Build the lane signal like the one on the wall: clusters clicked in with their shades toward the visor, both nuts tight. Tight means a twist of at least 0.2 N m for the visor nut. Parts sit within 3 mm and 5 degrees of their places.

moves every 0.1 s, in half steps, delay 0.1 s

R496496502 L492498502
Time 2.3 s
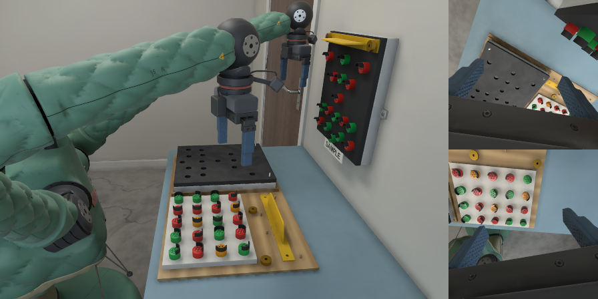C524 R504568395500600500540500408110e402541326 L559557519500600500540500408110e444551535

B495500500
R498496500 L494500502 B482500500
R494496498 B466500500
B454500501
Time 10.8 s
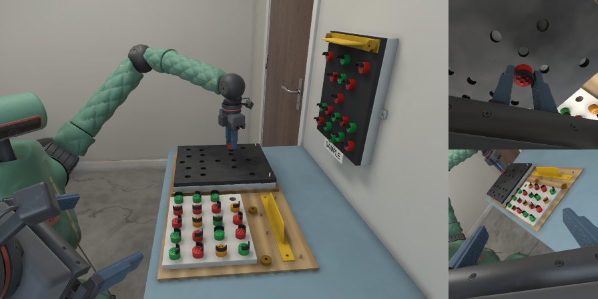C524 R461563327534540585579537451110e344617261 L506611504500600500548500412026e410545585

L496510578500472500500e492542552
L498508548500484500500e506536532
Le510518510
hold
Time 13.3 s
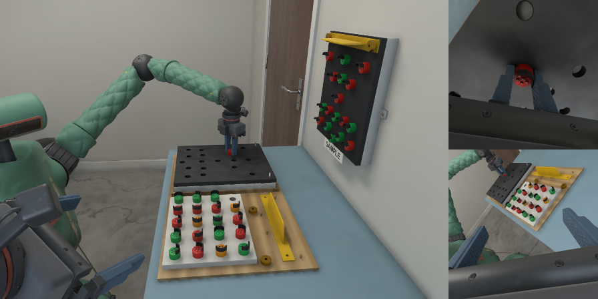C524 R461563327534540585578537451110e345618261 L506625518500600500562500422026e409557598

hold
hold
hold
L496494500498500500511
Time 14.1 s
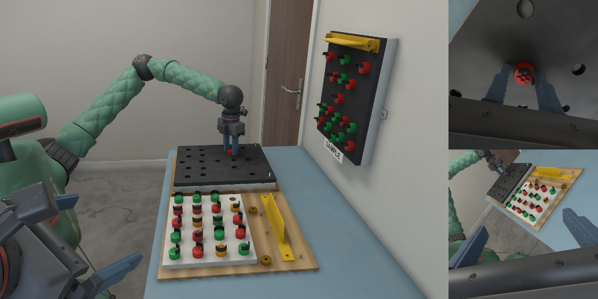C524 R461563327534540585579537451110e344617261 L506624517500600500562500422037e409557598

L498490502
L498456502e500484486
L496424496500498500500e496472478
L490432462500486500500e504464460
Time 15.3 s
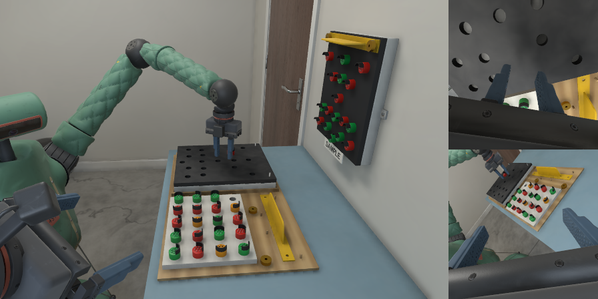C524 R461563327534540585579537451110e344617261 L498612480500600500592500461037e411539573

L478498402500462500500e518470410
L478504402498462500500e516474408
L480516404498462498500e516478406
L484536426500464498500e520488422
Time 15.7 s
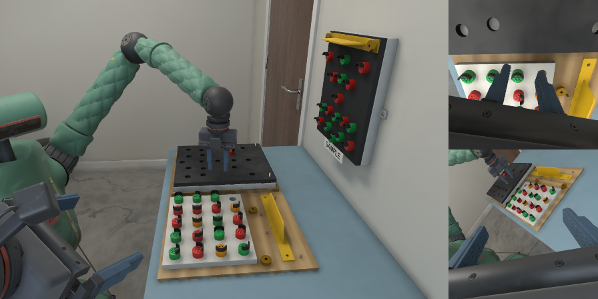C524 R461563327534540585579537451110e344617261 L494613459500600500599500488037e413531556

L486552450500468500500e522496438
L492540478498480500500e518504462
hold
hold
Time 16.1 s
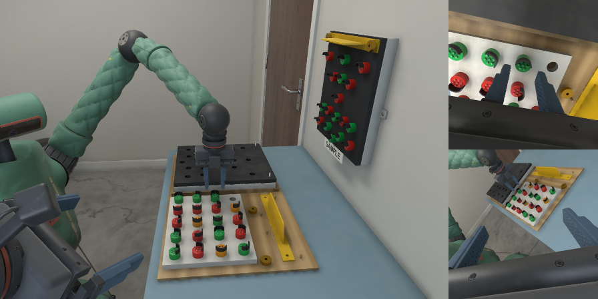C524 R461563327534540585579537451110e345617261 L492622450500600500600500507037e415529544

hold
hold
hold
L500528500
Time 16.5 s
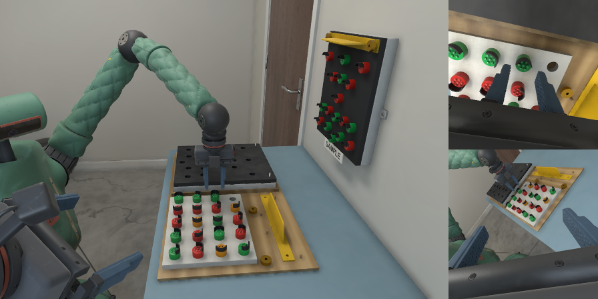C524 R461563327534540585579537451110e345617261 L492622450500600500600500507037e415529544

L500554500500498500500
L500558502
L500534502e520510484
L496516502
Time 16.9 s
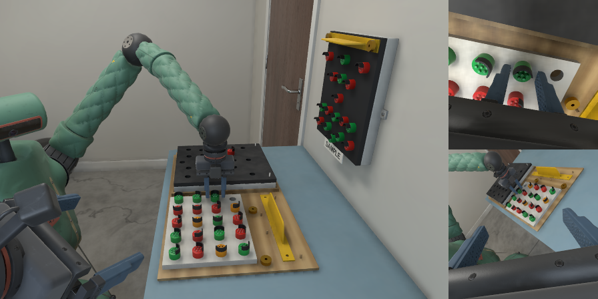C524 R461563327534540585578537451110e345617261 L493631450500600500600500507037e418531543

L496502500
hold
hold
L500498502500500500477
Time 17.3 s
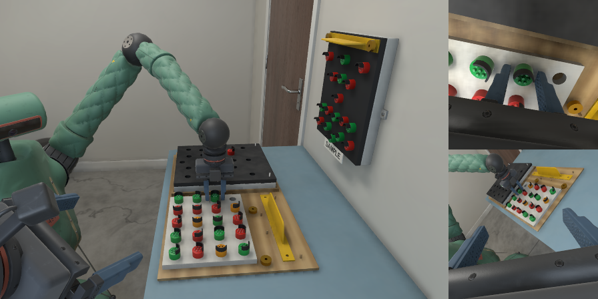C524 R461563327534540585579537451110e344617261 L492633450500600500600500507037e419531543

hold
hold
hold
L498490502
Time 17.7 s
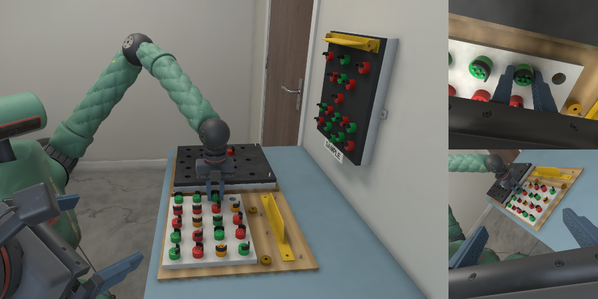C524 R461563327534540585579537451110e344617261 L493633450500600500600500507026e419531543

L496456502
L496422502500502500500e484488500
L494416510500516500500e486492510
L490428520500530500500
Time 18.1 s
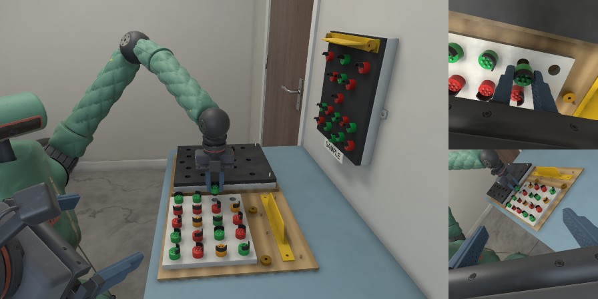C524 R461563327534540585579537451110e344617261 L492623450500600500600500506026e416530544

L486450534500536500500
L480462546500538500500
L476472556500540500500e492514556
L472482558500538500500e490516556
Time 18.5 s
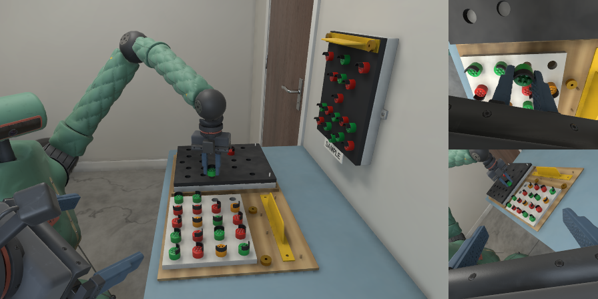C524 R461563327534540585579537451110e345617261 L489613457500600500598500479026e413530554

L472490558500538500500e492520558
L472494558500538500500e494524560
L472496560500540500500e494526560
L472496560500540500500e492528558
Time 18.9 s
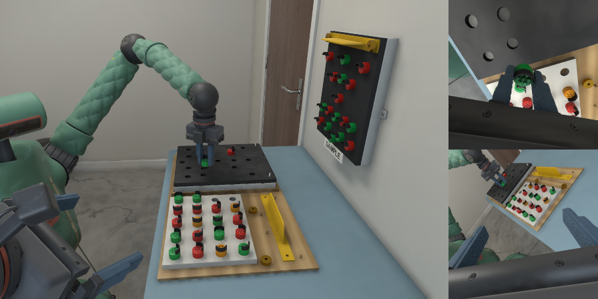C524 R461563327534540585579537451110e344617261 L484611469501600500588499453026e409534568

L474498560500538500500e490530556
L472498560502538500500e490530556
L472498560502538500500e488532556
L472498560500538502500e486532556
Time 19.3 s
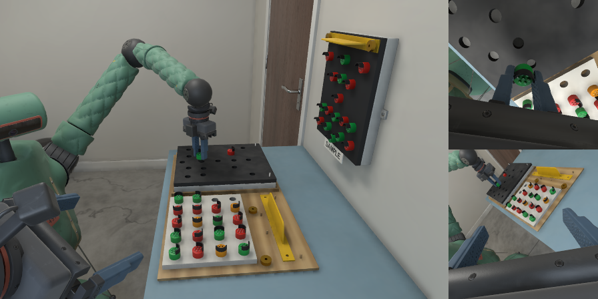C524 R461563327534540585579537451110e344617261 L479611482501600500571499430026e405539582

L472498562500538502500e484534556
L472496560500538500500e484534554
L472498562500540500500e482536556
L472498562500540500500e482536552
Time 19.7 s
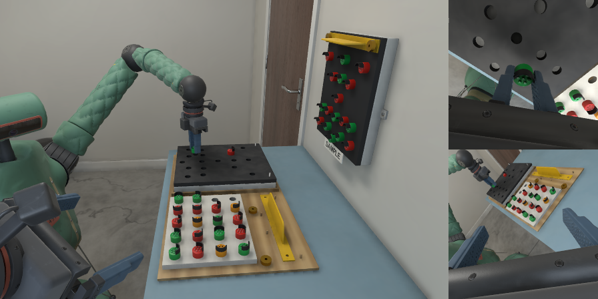C524 R461563327534540585579537451110e344617261 L473611494501600499549499413026e400546595

L472500560502538500500e480536550
L474500558502538500500e480538548
L474506558500538500500e480542548
L476510552500536500500e482538542
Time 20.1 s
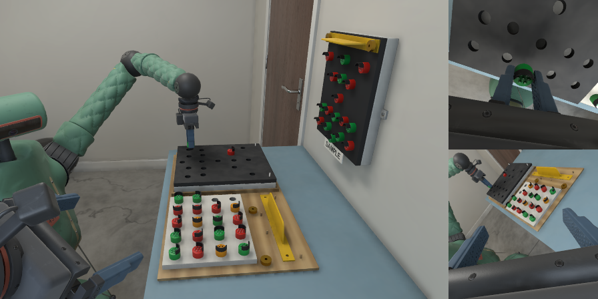C524 R461563327534540585579537451110e344617261 L468612506500600500523500403026e394554607

L484508534500522500500
L492502512
hold
L498498500
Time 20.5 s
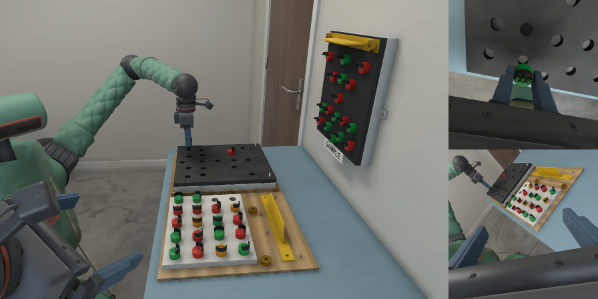C524 R461563327534540585578537451110e344617261 L466613512500600500510500400026e390559614

L498502502500502500500
L498528504500504500500
L496552502500506500500e518518504
L498550502e516516502
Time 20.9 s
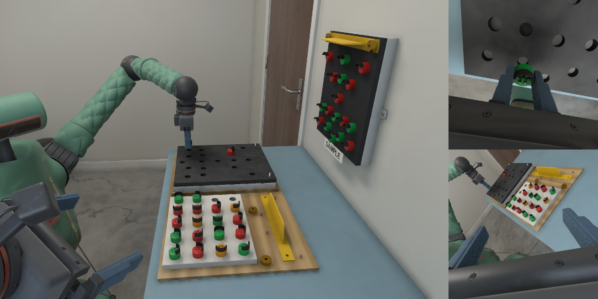C524 R461563327534540585579537451110e344617261 L465617512500600500508500400026e391560614

L498534500e514510500
L498528500e514510500
L498530500e514510500
L498528500498502500500e512510500
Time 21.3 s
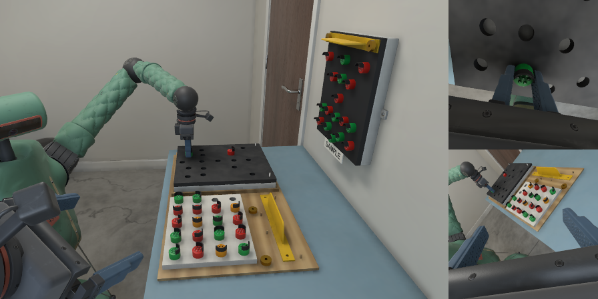C524 R461563327534540585579537451110e344617261 L465625512500600500507500400026e393563615

L498530500
hold
hold
hold
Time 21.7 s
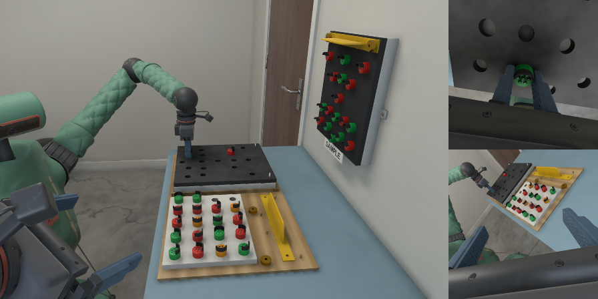C524 R461563327534540585579537451110e344617261 L465625512501600500506500400026e393563615

hold
L498516500
L498502500
L498496500
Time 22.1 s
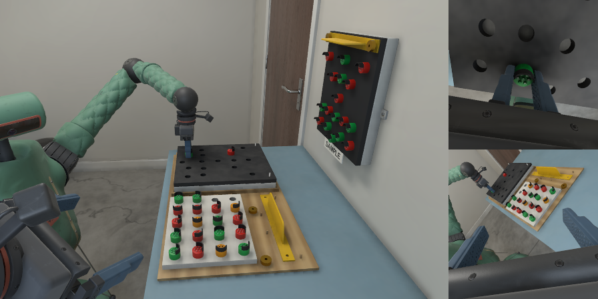C524 R461563327534540585579537451110e345617261 L466625512501600500506500400026e393564615

L498494500
hold
hold
hold
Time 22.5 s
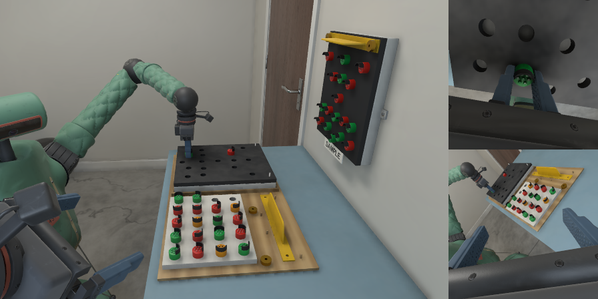C524 R461563327534540585579537451110e344617261 L466625512501600500506500400026e393564616

hold
L498494500500500500511
hold
hold
hold
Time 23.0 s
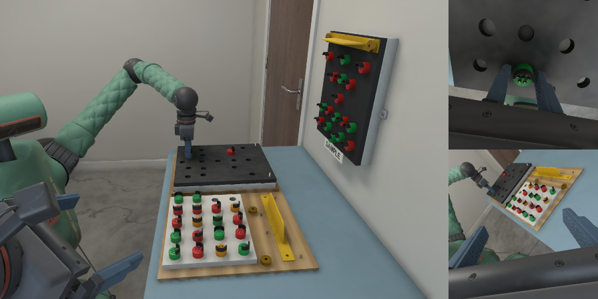C524 R461563327534540585579537451110e344617261 L466625512501600500506500400037e393563615

hold
L498490502
L498456500e498484490
L498426496500498500500e492470482
L496434478500484500500e502462470
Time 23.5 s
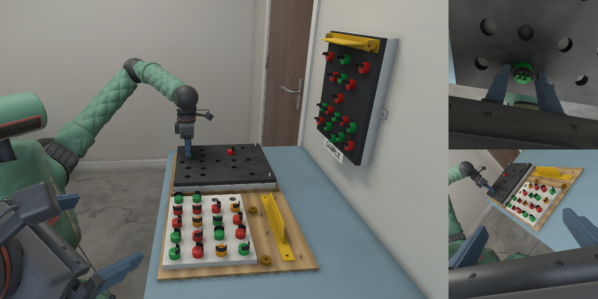C524 R461563327534540585578537451110e344617261 L466622512500600500506500400037e392562615

L496468456500470500500e518460458
L500488444500462500500e526458450
L498494440500460500500e526458446
L496496440500460500500e524460446
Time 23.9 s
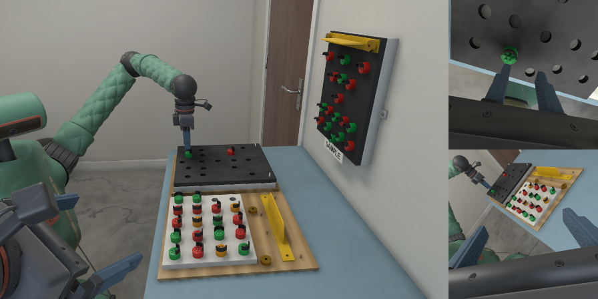C524 R461563327534540585578537451110e344617261 L465613504500600500524500403037e393554608

L496498442498462500500e522460444
L498498442498462500500
L498498440498460498500
L498498440500460498500
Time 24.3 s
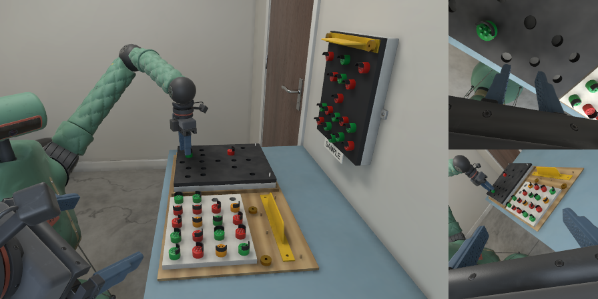C524 R461563327534540585579537451110e344617261 L465612491500600500550500414037e396545597

L498498442500460500500e518460434
L498498442500462500500e516458432
L496498440498462500500e516462432
L496496440498460500500e516464432
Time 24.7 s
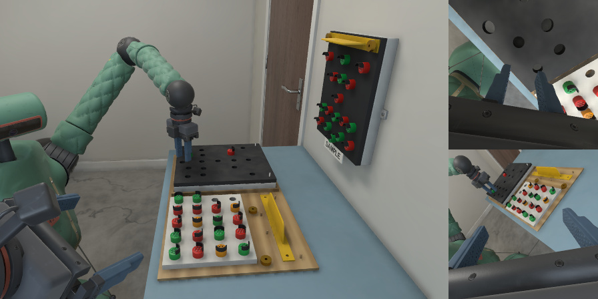C524 R461563327534540585579537451110e344617261 L465612479500600500573500431037e399537585

L498498442498460500500e514466430
L498498442500462498500e512468428
L498498442500462498500e510470426
L498500442500462500500e510470424
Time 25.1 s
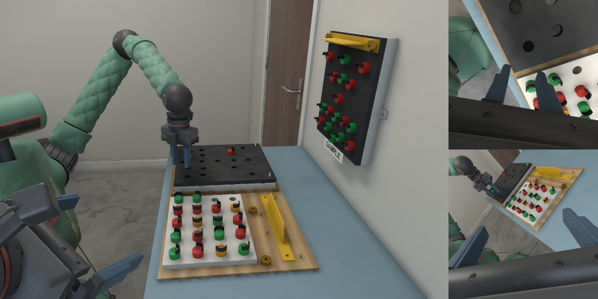C524 R461563327534540585579537451110e344617261 L465612466500600500589500455037e400529571

L498504442498460500500e510472424
L496512444498460500500e510476426
L496522448500460500500e526494438
L498536462500462500500e540510460
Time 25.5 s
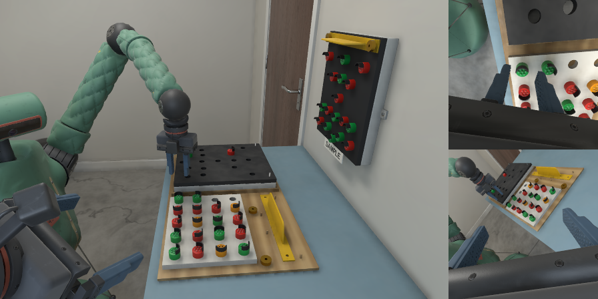C524 R461563327534540585579537451110e345617261 L465614453500600500598500482037e400523557

L500544476498464500500e532510468
L498528490498478498500e516502474
L496508498500492498500
hold
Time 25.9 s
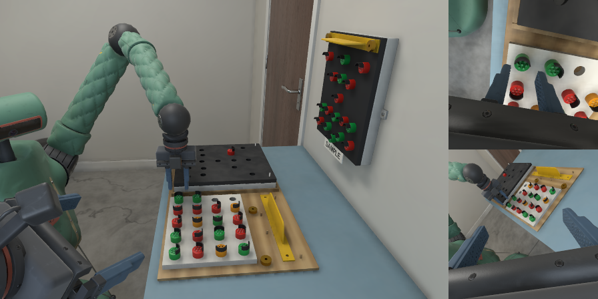C524 R461563327534540585579537451110e345617261 L465622447500600500600500506037e404524550

hold
L498528502
L498554504500498500500
L498556504e528512482
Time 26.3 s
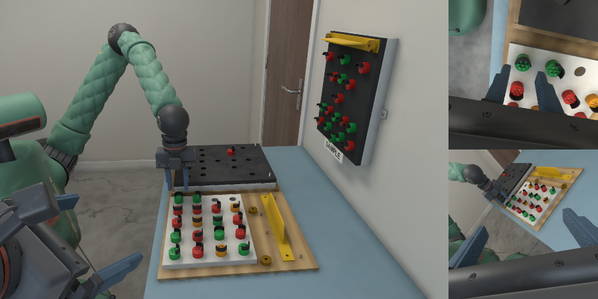C524 R461563327534540585579537451110e345617261 L464623447501600500600499507037e405524550

L498538502e520508482
L496516500e514504486
Le510504492
hold
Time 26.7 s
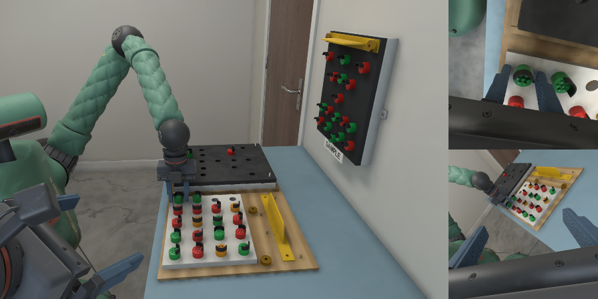C524 R461563327534540585579537451110e345617261 L464633447500600500600500508037e408525548

hold
L500498502500500500477
hold
hold
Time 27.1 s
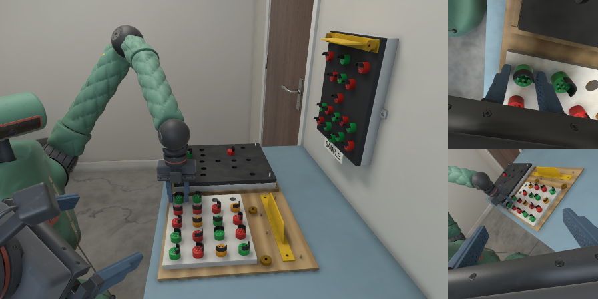C524 R461563327534540585579537451110e345617261 L464633447500600500600500508034e408525548

hold
L498490502
L498456502
L498420504498502500500e480490510
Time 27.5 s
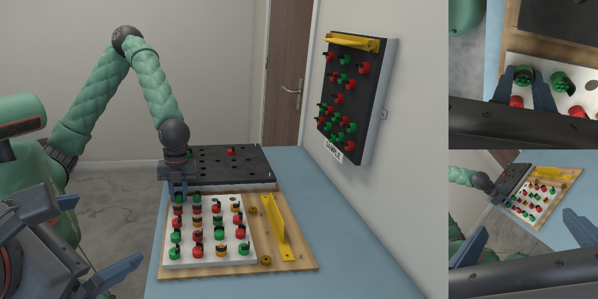C524 R461563327534540585579537451110e345617261 L465632447500600500600500508026e408525548

L500410514500516500500e484496522
L506424526500530500500e498510534
L518444544500538500500e510526548
L526462560500540500500e514532556
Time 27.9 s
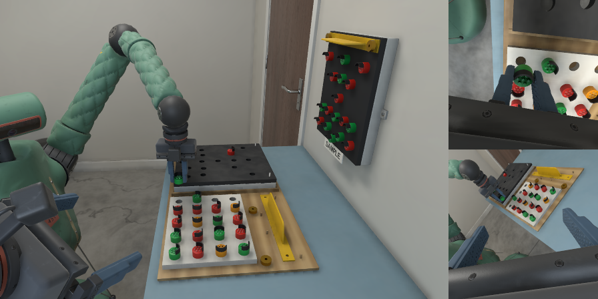C524 R461563327534540585579537451110e344617261 L466615451501600500600499493026e404524555

L528476568500540500500e516536560
L526486570500538500500e516538558
L526492572502538500500e516542558
L526496574502540500500e514542556
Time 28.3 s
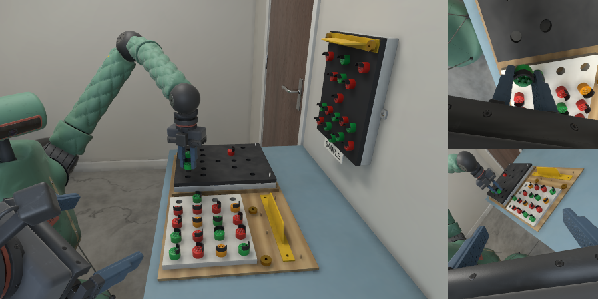C524 R461563327534540585579537451110e345617261 L472611464500600499594499466026e405531568

L522498574500538500500e510540556
L520498576500538500500e506542558
L516496576500538500500e502542556
L512498576502538500500e500542554
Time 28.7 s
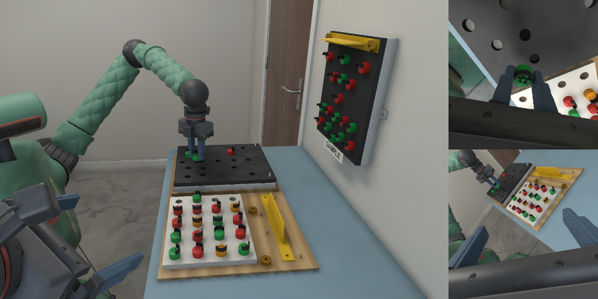C524 R461563327534540585579537451110e344617261 L477611480500600499580500441026e405540582

L508498576502538500500e496540554
L504498578500540500500e490540556
L498498576500538500500e486540554
L496498578500538500500e484542554
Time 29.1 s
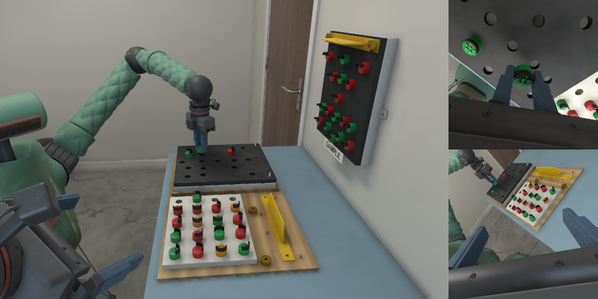C524 R461563327534540585579537451110e344617261 L479611496500600499561500421026e403548595

L494498580500540500500e482542554
L494498580500540500500e480542552
L492498576502538500500e480542548
L490500576502538500500e478542546
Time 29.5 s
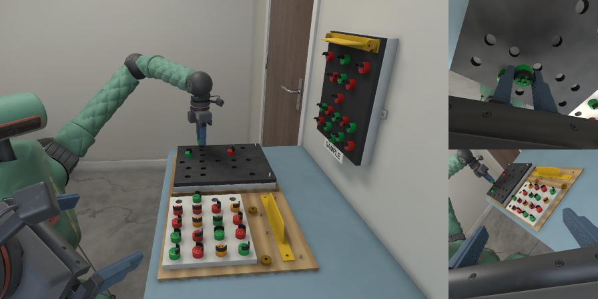C524 R461563327534540585579537451110e344617261 L478611512500600499536499407026e397557608

L492506572500538500500e478540544
L492510566500534500500
L494508542500522500500
L496502516
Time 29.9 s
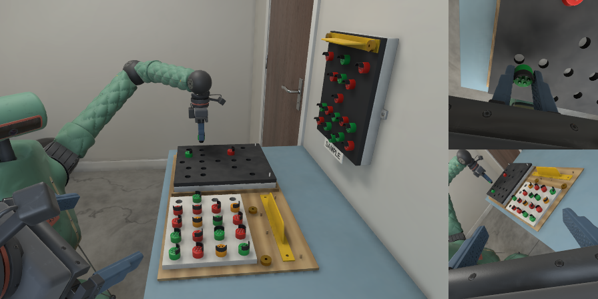C524 R461563328534540585579537451110e344617261 L477613526500600499511499401026e392566618

hold
hold
L498528502500502498500
L498556502e514518504
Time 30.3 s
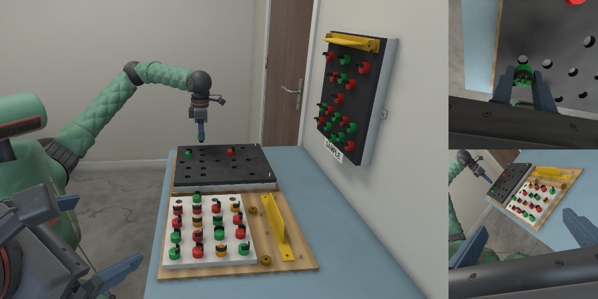C524 R461563327534540585579537451110e344617261 L477613526500600500509500400026e391567619

L500554502500502500500
L498530500
L498526500
L498530502
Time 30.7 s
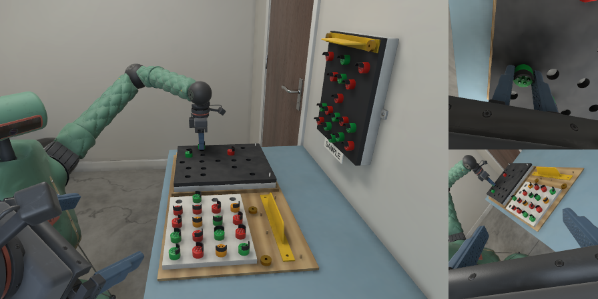C524 R461563327534540585579537451110e344617261 L477624527500600500508500400026e392571621

L498526502
L498528500
L498530500
hold
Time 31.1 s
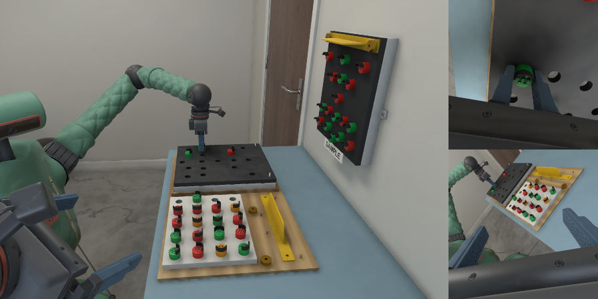C524 R461563327534540585579537451110e344616261 L477625527501600500508500400026e393572621

hold
hold
L498516500e504498494
L498502500
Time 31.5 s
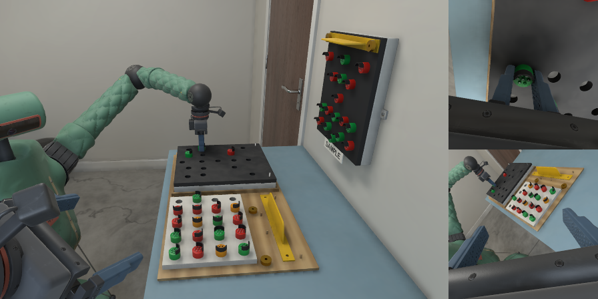C524 R461563327534540585579537451110e344617261 L477625527501600500508500400026e393572621

L498498500
L498494500
hold
hold
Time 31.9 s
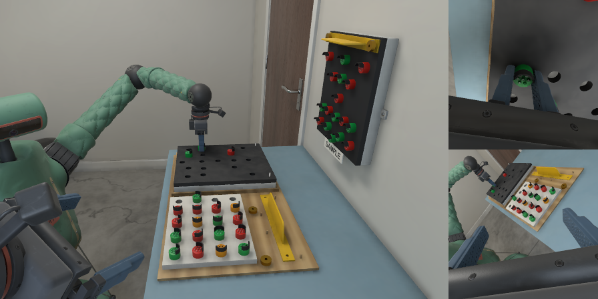C524 R461563327534540585579537451110e345618261 L477625527500600500508500400026e392572621

hold
hold
L498494500500500500511
L498496500
hold
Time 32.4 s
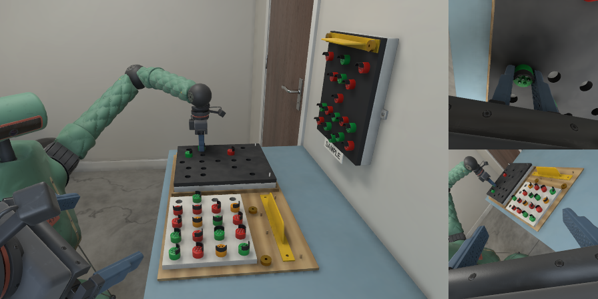C524 R461563327534540585579537451110e344617261 L477625527501600500508500400026e392572621

L498496502
hold
L498490502
L498456502
